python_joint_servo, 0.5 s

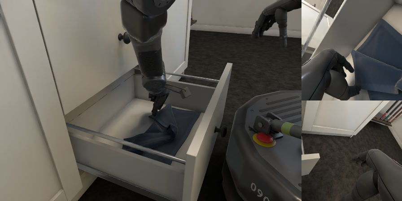R joints 8 13 -50 129 -36 -80 47, 343 -45 390, 0 0 -100, 100 0 0, 96, tips 15 -12 123, 21 106 124, 4 106 125, -13 107 122, -28 104 102. L joints 31 41 -53 67 -40 0 57, 438 304 143, 19 17 -97, -70 71 -1, 17, tips 15 -24 124, 15 -70 126, 7 -43 74, -10 -40 66, -21 -39 60. Torso joints 10. Camera -183 545 568, 82 -28 -50, -34 -94 -2
right.servo_j([0.146, 0.235, -0.867, 2.249, -0.624, -1.388, 0.827])
right.gripper.move(0.096)
right.move_thumb(0.015, -0.012, 0.123)
right.move_index(0.021, 0.106, 0.124)
right.move_middle(0.004, 0.106, 0.125)
right.move_ring(-0.013, 0.107, 0.122)
right.move_little(-0.028, 0.104, 0.102)
left.servo_j([0.544, 0.717, -0.916, 1.169, -0.705, -0.006, 0.997])
left.gripper.move(0.017)
left.move_thumb(0.015, -0.024, 0.124)
left.move_index(0.015, -0.070, 0.126)
left.move_middle(0.007, -0.043, 0.074)
left.move_ring(-0.010, -0.040, 0.066)
left.move_little(-0.021, -0.039, 0.060)
torso.move(0.010)

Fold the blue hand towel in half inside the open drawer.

left.servo_j([0.537, 0.620, -0.801, 1.020, -0.749, 0.096, 0.929])
left.move_index(0.015, -0.069, 0.125)
left.move_little(-0.021, -0.039, 0.059)
